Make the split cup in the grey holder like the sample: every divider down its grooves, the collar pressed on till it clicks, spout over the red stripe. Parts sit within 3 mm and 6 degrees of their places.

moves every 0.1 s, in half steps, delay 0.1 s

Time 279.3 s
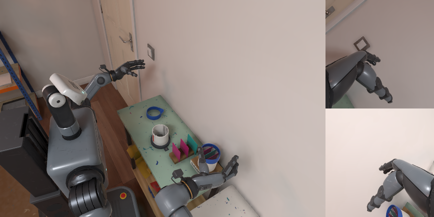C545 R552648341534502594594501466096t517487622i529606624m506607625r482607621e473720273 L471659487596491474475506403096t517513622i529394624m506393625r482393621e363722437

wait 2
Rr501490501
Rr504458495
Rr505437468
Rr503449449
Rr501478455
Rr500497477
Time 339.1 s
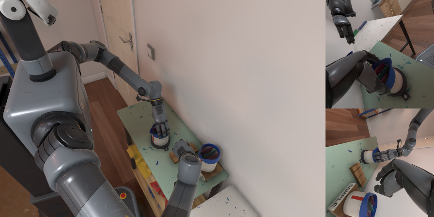C545 R532689370550576542440496580012t517532623i525561624m506561625r487540567e495610261 L500708420507600500471502596087t517500625i529398625m506396624r483403622e419631485

L499526499t502459497i498525503m500517501r500504500
L500530500
L500532500
L499534501r500505500
L499536501
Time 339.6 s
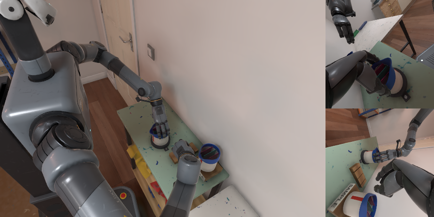C545 R532688370550576542440496580012t517532623i525561624m506561625r487540567e495610261 L500709420508600500471502596087t517502624i528400625m506397624r483404621e419632484

L500538503
Li498524503r500506500
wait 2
L499522504t502456497r500503500
L499508504r500501500
L500502503
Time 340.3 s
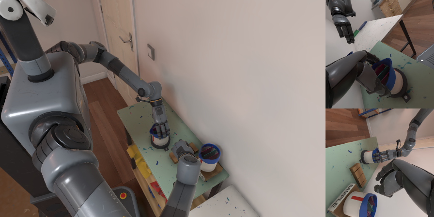C545 R532688370550576542440496580012t517532623i525561624m506561625r487540567e495610261 L500709420508600500471502596087t517503624i528401625m506398624r483405621e419632484

L500496503r500504501
L499492501
L500490500r500507501
R499500501 L500492500
hold
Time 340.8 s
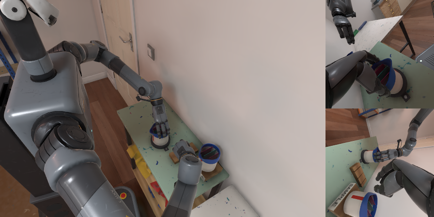C545 R533689370550576542440495580012t517532623i525561624m506561625r487540567e495609261 L500707420507600500471502596087t516502624i528400625m506398624r483404621e419631485

hold
R500500500
hold
hold
L499506501
L499512501t503468500i499518503m500512501r500504500
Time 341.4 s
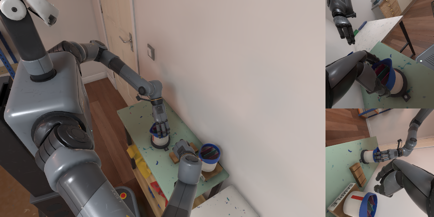C545 R533689370550576542440495580012t517532623i525561624m506561625r487540567e495609261 L500707420507600500471502596087t516502624i528400625m506398624r483404621e419631485

L499510501t501489501i500506501m500504500r500501500
Lt500501500i500499500m500499500r500499500
Lm500499500r500499500
Lt500501500i500499500m500498500r500498500
Lt500501500m500498500r500498500
R500500500 Lt500507499i500497499m500495499r500496500
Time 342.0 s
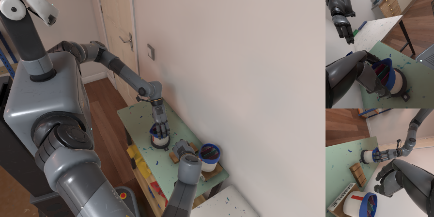C545 R533689370550576542440495580012t517532623i525561624m506561625r487540567e495610261 L500708420507600500471502596093t516505624i529396624m506395624r483402621e419632484

Lt500513495i501490494m500491496r499485497
Lt501512495i501489493m500493497
Li501492495r499491497
L501496499i500499500
L501476499
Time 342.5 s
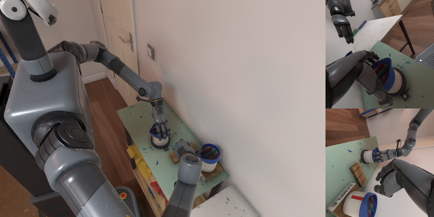C545 R533689370550576542440495580012t517532623i525561624m506561625r487540567e495610261 L500709420507600501471501596096t517518619i530385618m506386621r481387618e419632484

L497452503t500501500
L481434515500500494500
L461426532499500489500
L436438550499500483500
L420452560500500479500
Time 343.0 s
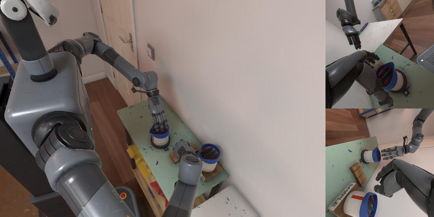C545 R533689370550576542440495580012t517532623i525561624m506561625r487540567e495610261 L495694425513599501471503596096t517519619i530388620m506386621r481387618e412622489

L416462564500500479500m500501500
L420464563500500479500
L440472549499502483500
L459482533499502489500
L481490518500500494500
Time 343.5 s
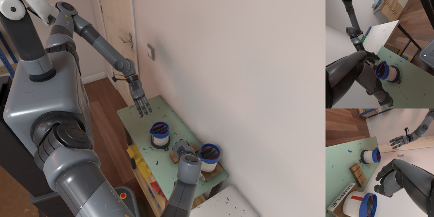C545 R532689370550576542440495580012t517532623i525561624m506561625r487540567e495610261 L476684440531595500472509596096t517519619i530388620m506387621r481387618e392588488

hold
hold
L499500501
hold
hold
hold
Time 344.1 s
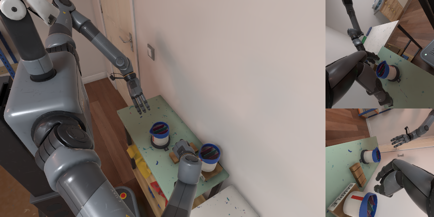C545 R533689370550576542440496580012t517532623i525561624m506561625r487540567e495610261 L474684441532595500472509596096t517519619i530388620m506387621r481387618e391582486

hold
hold
hold
hold
hold
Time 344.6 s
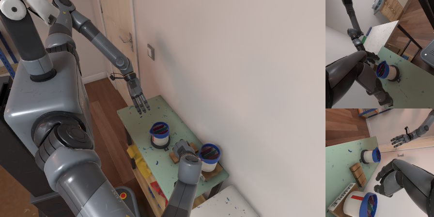C545 R533689370550576542440495580012t517532623i525561624m506561625r487540567e495610261 L474684441532595500472509596096t517519619i530388620m506387621r481387618e391582486

hold
hold
hold
hold
hold
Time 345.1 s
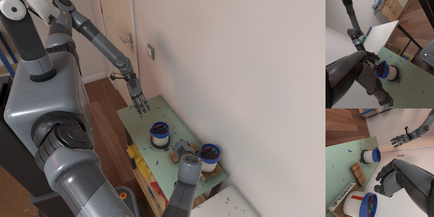C545 R533689370550576542440495580012t517532623i525561624m506561625r487540567e495610261 L474684441532595501472509596096t517519619i530388620m506387621r481387618e391582486

done
